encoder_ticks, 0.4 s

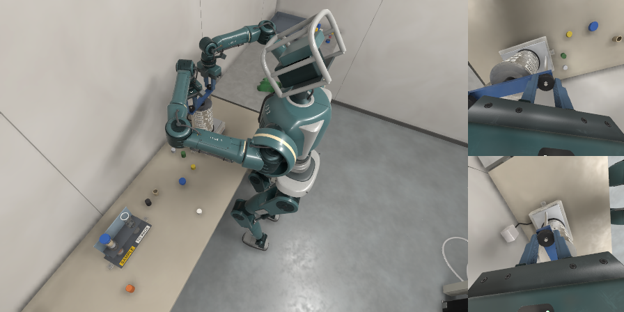R joints 109 33 -100 93 -74 90 159, 478 -137 297, 0 0 -100, -98 18 0, 30. L joints 99 18 -85 84 -82 98 -143, 479 40 297, -1 0 -100, 50 87 0, 30. Torso joints 398. Base. Camera -27 731 1085, 22 -55 -81, -90 -43 4
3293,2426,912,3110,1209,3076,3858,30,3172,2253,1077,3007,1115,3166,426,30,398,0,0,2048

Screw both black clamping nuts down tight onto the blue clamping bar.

3293,2426,912,3110,1209,3076,3859,45,3173,2253,1077,3007,1115,3167,426,45,398,0,0,2048
